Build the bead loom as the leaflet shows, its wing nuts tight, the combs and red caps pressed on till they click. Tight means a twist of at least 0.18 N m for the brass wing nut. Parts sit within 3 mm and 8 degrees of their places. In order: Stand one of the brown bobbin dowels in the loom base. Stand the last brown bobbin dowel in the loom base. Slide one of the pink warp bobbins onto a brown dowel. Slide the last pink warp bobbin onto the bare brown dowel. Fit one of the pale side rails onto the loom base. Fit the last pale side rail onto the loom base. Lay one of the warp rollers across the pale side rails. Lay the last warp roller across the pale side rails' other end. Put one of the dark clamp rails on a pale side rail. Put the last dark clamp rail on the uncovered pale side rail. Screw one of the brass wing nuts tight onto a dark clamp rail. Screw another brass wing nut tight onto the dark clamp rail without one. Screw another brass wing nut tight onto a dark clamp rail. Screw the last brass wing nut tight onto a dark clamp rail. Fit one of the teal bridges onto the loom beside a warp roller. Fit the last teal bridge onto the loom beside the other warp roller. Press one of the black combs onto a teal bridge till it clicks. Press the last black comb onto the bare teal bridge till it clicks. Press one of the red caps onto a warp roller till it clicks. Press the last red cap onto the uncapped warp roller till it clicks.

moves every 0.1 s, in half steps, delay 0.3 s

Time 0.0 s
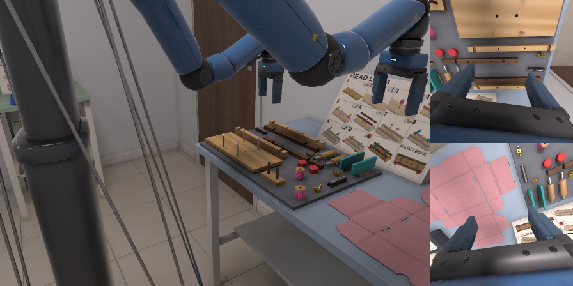C523 R608559443500600500467500595094e545521399 L547576533500600500467500595094e486543487

hold
B502503502
B506512507
R500500503 B512524513
B518536520
B522544525
B525551528
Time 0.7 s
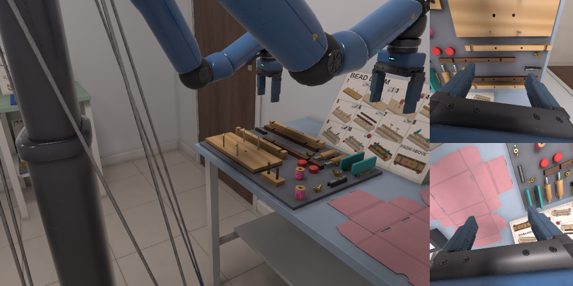C523 R608558450500600501465499594094e546521407 L545575539500600501465499594094e485543494

L499502506 B527554530
B527554531
B525551530
B522546526
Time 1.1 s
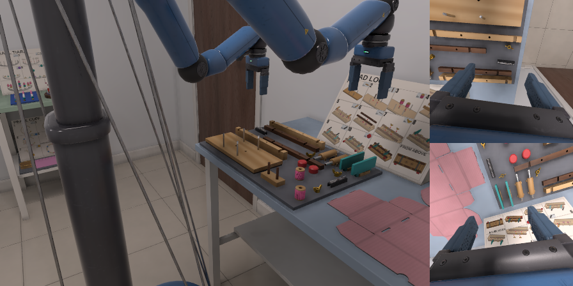C523 R607559490500600500458500591094e548521440 L536577573500600500458500591094e480543521

B519538522
B514528517
B509517510
hold
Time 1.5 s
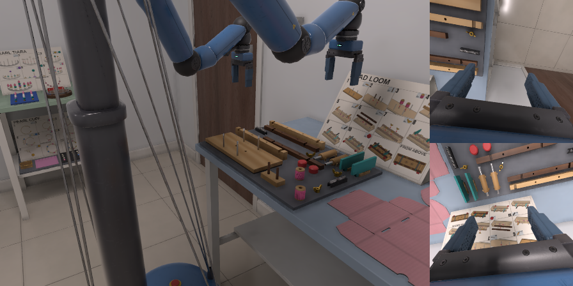C523 R602559522500600500451500587094e547521464 L525577599500600500451500587094e474543540

hold
hold
hold
hold
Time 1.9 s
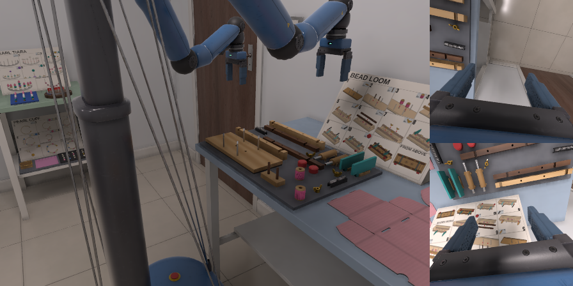C523 R600559533500600499449500586094e547521477 L521577608500600500449500586094e471543551

hold
hold
hold
hold
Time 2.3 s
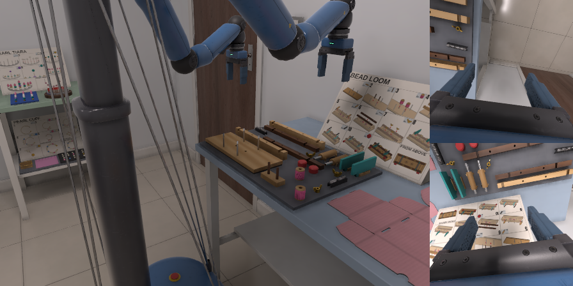C523 R600559532500600500449500586094e547521476 L522576607500600500449500586094e471543550

hold
R499502498 L499502498
R499512503e500512500 L499514503e500512500
R499526503e500528500 L499528503e500528500
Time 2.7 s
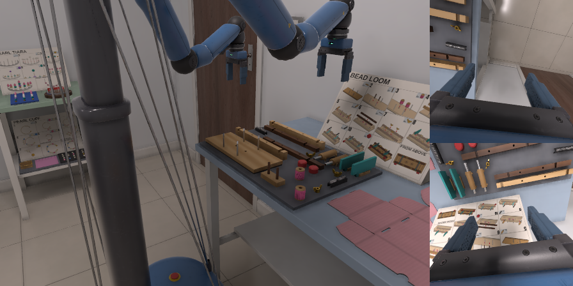C523 R600559532500600500449500586094e547521476 L522576607500600500449500586094e471543550

R501534502e500536500 L500532500e501536502
R500528500e500530500 L502526499e500530500
L502512499
R499500498
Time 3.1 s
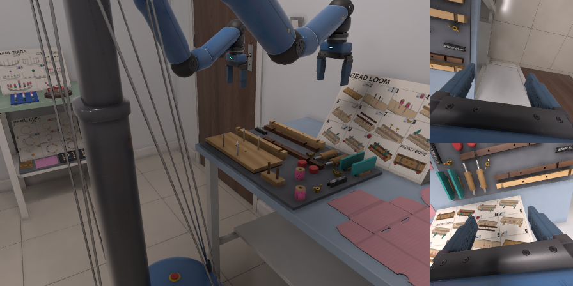C523 R600564532500600500449500586094e547526476 L521582607500600500449500586094e471548550

L497498499
hold
hold
R495494494502500499500
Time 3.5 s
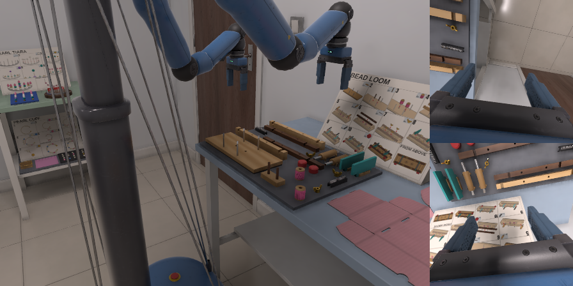C523 R600565532500600500449500586094e547528476 L522583607500600500449500586094e471550550

R488488484505500496460
R471502463508500489460
R453520445513500485460
R441534433512500488500
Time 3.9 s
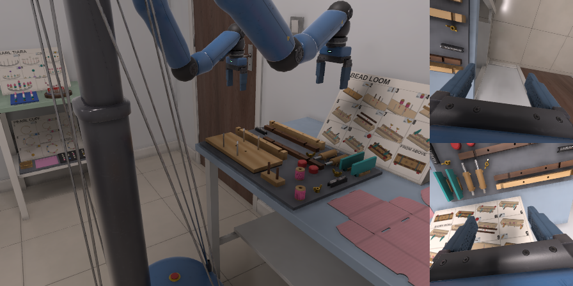C523 R599564531501600501449499586094e546529476 L522583607500600500449500586094e471550550

R438542428507500492500
R440548427501500497460
R441550429498500501460
R441550429497500504473
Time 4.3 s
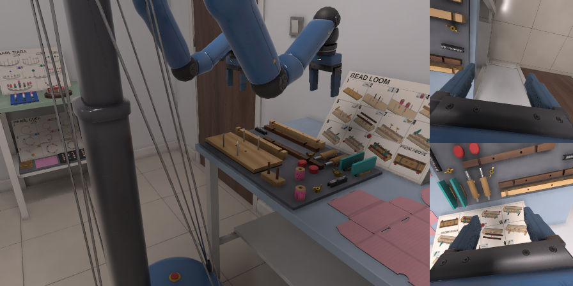C523 R587571517511599510449497586066e531548459 L521583607500600500449500586094e471550550

R439550429495500504500
R438548428495500507500
R438548428493500508500
R439548429491500509500
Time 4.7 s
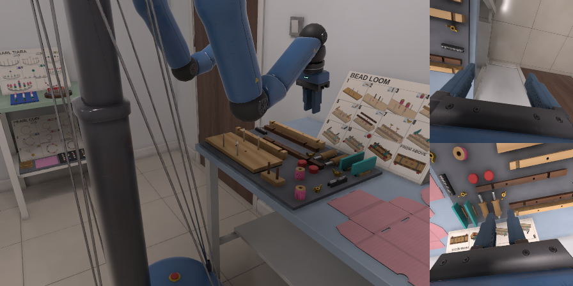C523 R574582501510599509449497586024e517556444 L522583607500600500449500586094e471550550

R439548429490500511500
R439548429491500509500
R442548430494500505500
R443550432
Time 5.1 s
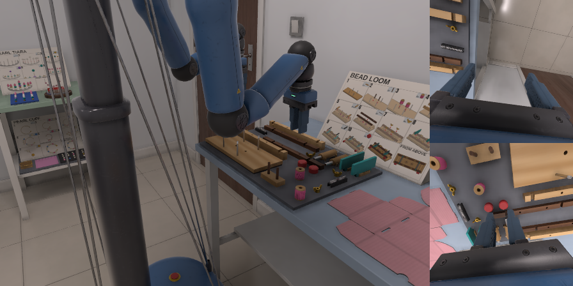C523 R560592485503600503449499586024e504560431 L521583607500600500449500586094e471550550

R447548437
R459540453
R475530472
R489518487
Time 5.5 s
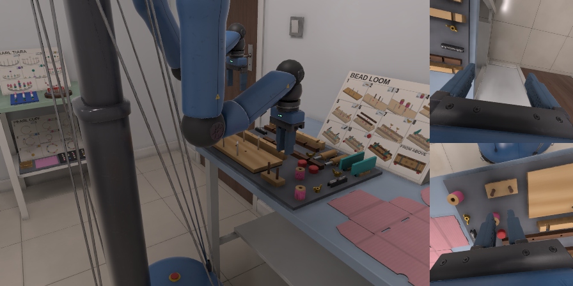C523 R548603470500600500449500586024e489559418 L522583607500600500449500586094e471550550

hold
R500500500
hold
R500500500
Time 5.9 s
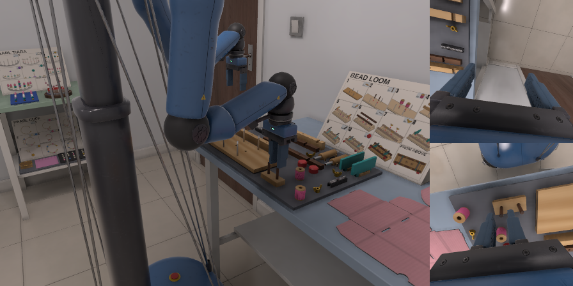C523 R544608466500600500449500586024e485558414 L521583607500600500449500586094e471550550

R500512500
R500526500
R500530500
R500526500
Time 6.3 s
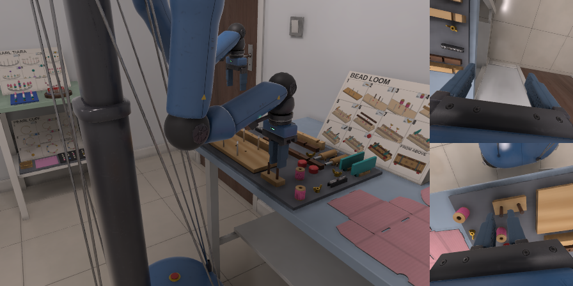C523 R545608466500600500449500586024e485558414 L521583607500600500449500586094e471550550

R500514500
hold
hold
R500500500501500502476
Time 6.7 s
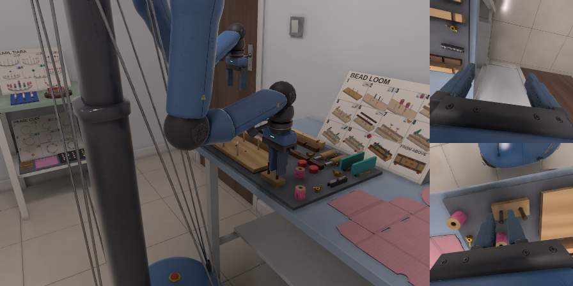C523 R545614466500600500449500586024e484558414 L522583607500600500449500586094e471550550

hold
hold
hold
hold
hold
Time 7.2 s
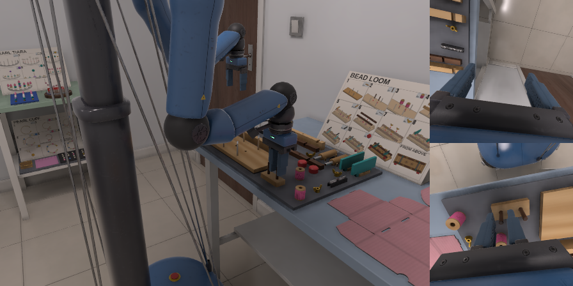C523 R545614467500600500449499586024e485558414 L521583607500600500449500586094e471550550

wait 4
R498498501
hold
hold
R500480500
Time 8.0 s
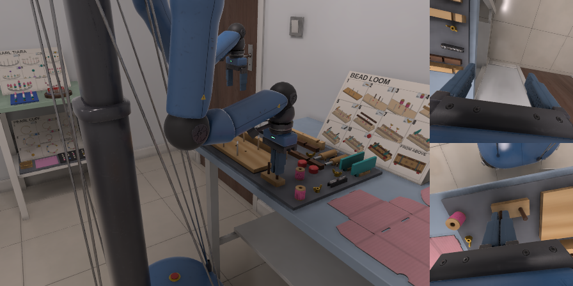C523 R545614467500600500449499586007e485558414 L522583607500600500449500586094e471550550

R499458503
R497440508
R492430520
R482438544
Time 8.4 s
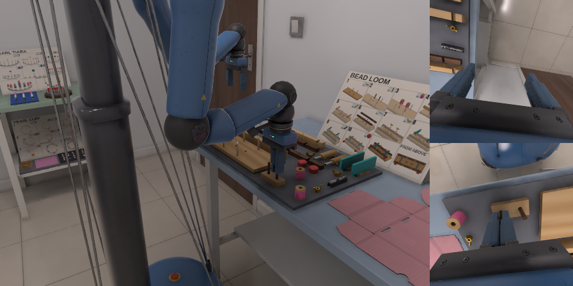C523 R545612467499600500449499586007e485558414 L522583607500600500449500586094e471550550

R470456568
R465478584
R461496590
R459506591
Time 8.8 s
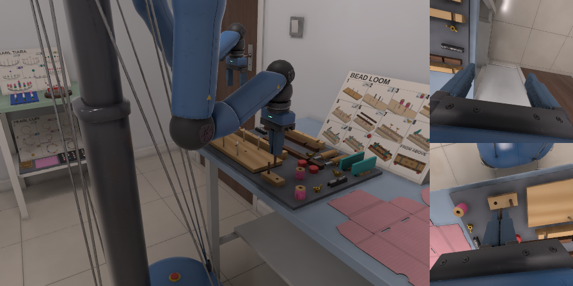C523 R542598474500600500449500586007e491559417 L521583607500600500449500586094e471550550

R461510590
R461510590
R460510592
R460512592
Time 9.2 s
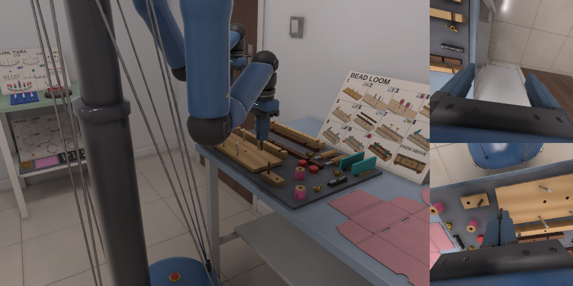C523 R533597493500600500449500586007e499560426 L522583607500600500449500586094e471550550

R462512592
R462514587
R464516582
R473516560
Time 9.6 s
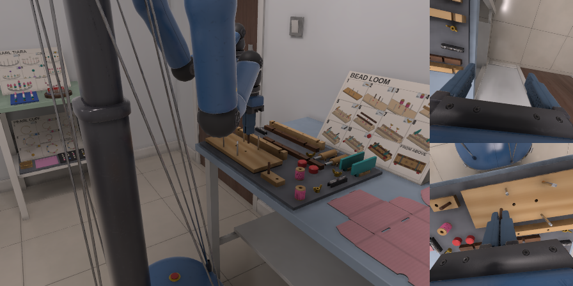C523 R524599513500600500449500586007e503559441 L522583607500600500449500586094e471550550

R484516536
R493510517
hold
R500500500
